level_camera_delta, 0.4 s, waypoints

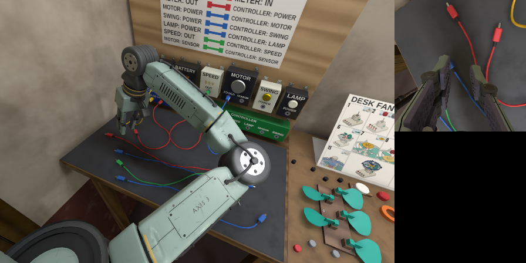R -209 413 457, -33 95 3, 71 23 66, 26. Base. Camera 523, 5 68 73, 100 -8 0

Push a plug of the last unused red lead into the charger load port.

R426532534518446487500 B500500500
